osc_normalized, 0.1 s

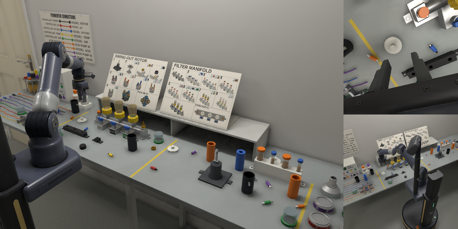R 546 307 160, 0 -1 -100, -19 -98 1, 40. Base. Camera -588 -1071 853, 76 48 -43, 53 -85 -1

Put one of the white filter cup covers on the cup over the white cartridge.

[-0.007, 0.050, -0.129, -0.002, -0.006, 0.086, 0.28, 0.000, 0.000, 0.000]
